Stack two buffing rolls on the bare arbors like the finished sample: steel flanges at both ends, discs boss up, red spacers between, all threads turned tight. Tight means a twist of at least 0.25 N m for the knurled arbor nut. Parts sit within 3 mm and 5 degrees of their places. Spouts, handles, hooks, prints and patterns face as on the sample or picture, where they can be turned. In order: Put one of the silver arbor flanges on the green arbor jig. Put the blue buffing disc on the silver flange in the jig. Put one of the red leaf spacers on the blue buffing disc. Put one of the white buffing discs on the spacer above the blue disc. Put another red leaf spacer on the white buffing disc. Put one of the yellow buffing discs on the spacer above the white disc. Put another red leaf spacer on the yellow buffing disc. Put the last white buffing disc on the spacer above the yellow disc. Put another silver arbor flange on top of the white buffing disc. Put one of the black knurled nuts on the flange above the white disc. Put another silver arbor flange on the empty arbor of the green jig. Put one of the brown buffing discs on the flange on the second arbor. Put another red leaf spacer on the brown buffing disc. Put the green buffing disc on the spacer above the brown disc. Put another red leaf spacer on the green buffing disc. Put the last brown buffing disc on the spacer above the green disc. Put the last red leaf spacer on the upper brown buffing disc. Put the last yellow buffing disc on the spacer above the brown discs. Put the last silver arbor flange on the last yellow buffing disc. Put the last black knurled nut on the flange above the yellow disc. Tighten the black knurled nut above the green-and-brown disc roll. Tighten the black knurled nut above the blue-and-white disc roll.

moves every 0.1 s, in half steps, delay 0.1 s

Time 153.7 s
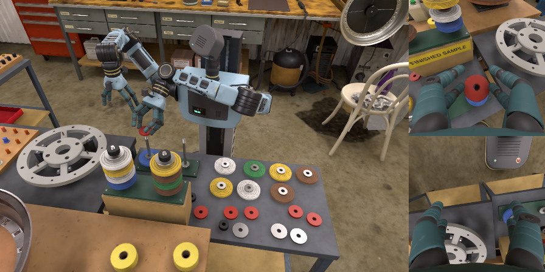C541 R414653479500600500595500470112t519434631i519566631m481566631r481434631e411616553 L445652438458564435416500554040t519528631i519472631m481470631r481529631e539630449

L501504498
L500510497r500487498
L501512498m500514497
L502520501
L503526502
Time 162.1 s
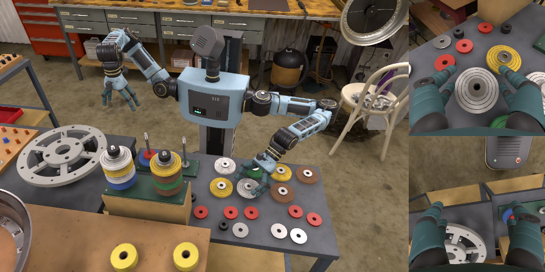C541 R415653479500600500595500470112t519434631i519566631m481566631r481434631e411616553 L541692405438564455441500580074t519546631i519456631m481451631r481549631e632665481

L469390512500498500500m500504500r500496500
L444388519499494502500r500496500
L424398527499490502500m500504500r500496500
L408406532499490502500m500504500r500496500e445474401
L401412535500490500500m500504500r500496500e431464394
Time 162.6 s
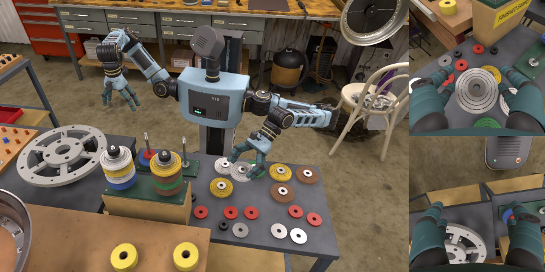C541 R415653479500600500595500470112t519434631i519566631m481566631r481434631e411616553 L532670408440564452438500578078t519547631i519453631m481452631r481548631e628664470

L397416537500490500500m500504500r500496500
L396420538499488502500m500504500r500496500
L390428539499488502500r500496500
L388436540499488502500
L384446542499488502500
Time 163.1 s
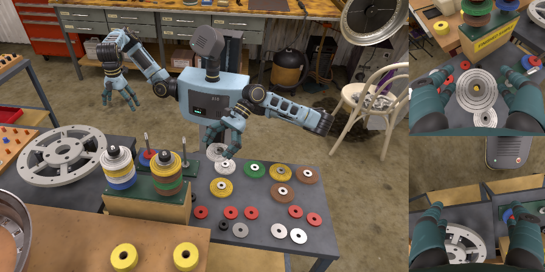C541 R415653479500600500595500470112t519434631i519566631m481566631r481434631e411616553 L507652417445565447431500572078t519547631i519453631m481453631r481547631e605652445

L380456544499488502500
L376468546497488500500m500504501
L373480547497488500500e367434483
L373490547499488502500r500497501
L373498547499486502500
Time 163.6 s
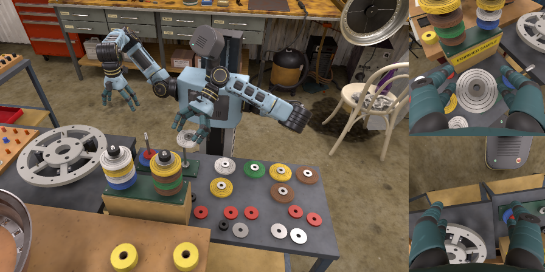C541 R415653479500600500595500470112t519434631i519566631m481566631r481434631e411616553 L483645425450565442425500566078t519547631i519453631m481453631r481547631e582640438

L373502547499486502500
L374504545499488502500m500503500
L378504543499488502500
L388508540499490502500
L409516533499492502500m500502500
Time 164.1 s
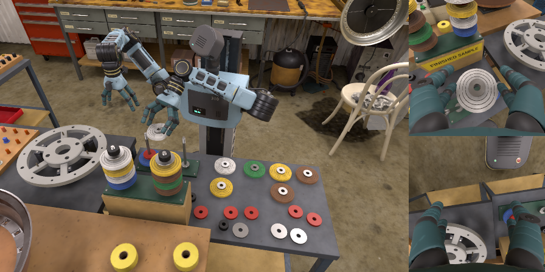C541 R414653479500600500595500470112t519434631i519566631m481566631r481434631e411616553 L456646434457565437418501557078t519547631i519453631m481454631r481547631e552631443

L432528525499494502500r500497500
L462530515
L483528507
hold
hold
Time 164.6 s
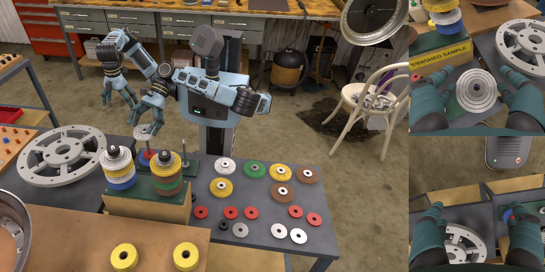C541 R414653479500600500595500470112t519434631i519566631m481566631r481434631e411615553 L444651438459564435416501554078t519547631i519453631m481453631r481547631e538630449

hold
Lm500502500
hold
hold
hold
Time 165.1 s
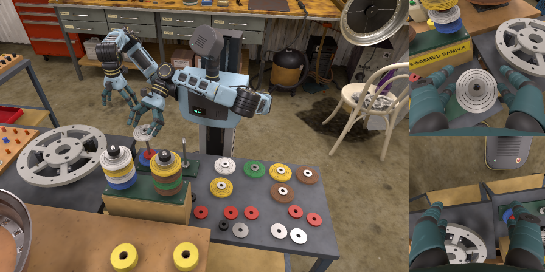C541 R414653479500600500595500470112t519434631i519566631m481566631r481434631e411616553 L444652438459564435416500554078t519547631i519453631m481453631r481547631e538631448

L504500501
hold
hold
L504498501
hold
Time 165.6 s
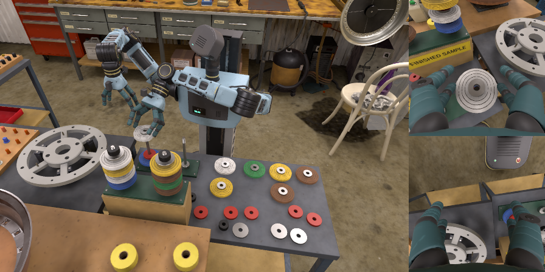C541 R415653479500600500595500470112t519434631i519566631m481566631r481434631e411616553 L444652438459564435416500554078t519547631i519453631m481453631r481547631e538631448

Lr500498499
hold
L503502502
L503508502r500498500
L504514501
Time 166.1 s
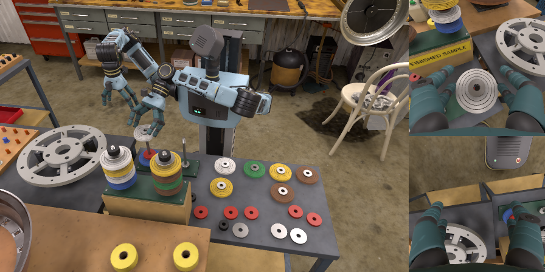C541 R415653479500600500595500470112t519434631i519566631m481566631r481434631e411616553 L445652438459564435416500554078t519547631i519453631m481453631r481547630e538631448

L503516500
L503524500m500503500r500497501
L502538501
L503556502
L503572502
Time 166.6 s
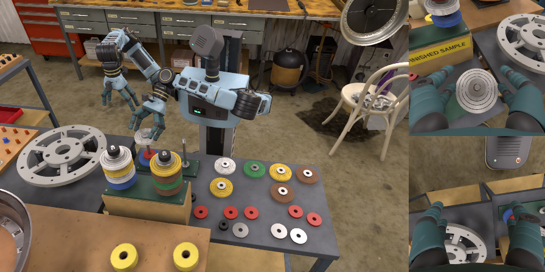C541 R415653479500600500595500470112t519434631i519566631m481566631r481434631e411616553 L445659438459564435416500554078t519547631i519453631m481453631r481548631e538633446

L503582502m500503501
L502584501
L502578501r500496501
L504566501
L503548502m500503500
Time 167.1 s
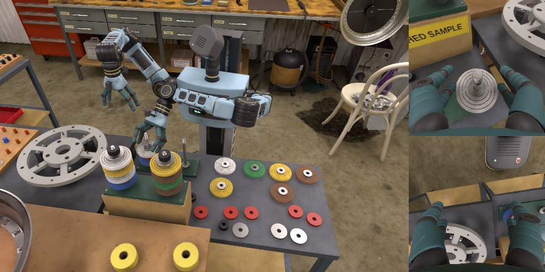C541 R414653479500600500595500470112t519434631i519566631m481566631r481434631e411616553 L445676438459564435416500554078t519547631i519453631m481453632r481547631e538639443

L503532502
L502518501t500510500i500490500m500492500r500507500
L502512501m500491500r500507500
Lm500491500r500508500
Lm500495500
